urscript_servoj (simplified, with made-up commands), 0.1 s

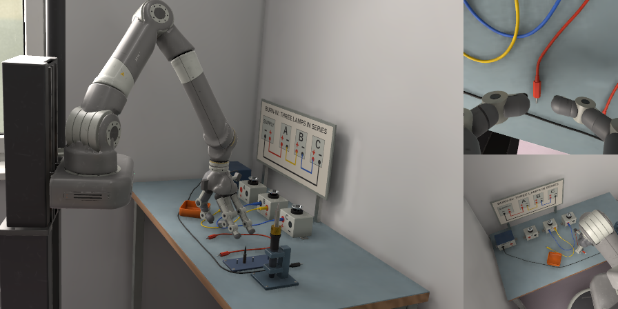R joints -62 37 -45 133 45 35 17, 422 135 848, 1 -2 -100, 61 -79 2, 24, tips 0 -25 158, 30 122 159, 0 22 160, -30 122 159. Torso joints 773. Camera 204 -1486 1487, 15 96 -24, 99 -14 7
servoj([-1.0818, 0.6530, -0.7855, 2.3133, 0.7926, 0.6175, 0.2898])
rq_move(216)
set_thumb([0.000, -0.025, 0.158])
set_index([0.030, 0.122, 0.159])
set_middle([0.000, 0.022, 0.160])
set_ring([-0.030, 0.122, 0.159])
set_torso([0.773])

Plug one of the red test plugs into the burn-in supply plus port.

servoj([-1.0662, 0.6693, -0.7588, 2.3095, 0.8232, 0.5991, 0.2775])
set_index([0.030, 0.126, 0.156])
set_middle([0.000, 0.023, 0.160])
set_ring([-0.030, 0.125, 0.156])
